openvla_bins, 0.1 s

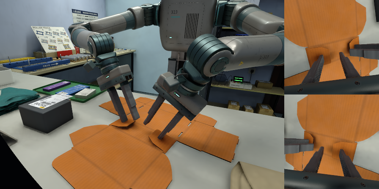R -43 77 545, 36 93 7, -72 23 66, 50. L 39 101 488, -39 71 59, -70 -64 32, 50. Base. Camera 311, 2 -93 -37

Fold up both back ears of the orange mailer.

128 127 128 128 128 128 100 129 127 127 128 128 128 100 128 128 128
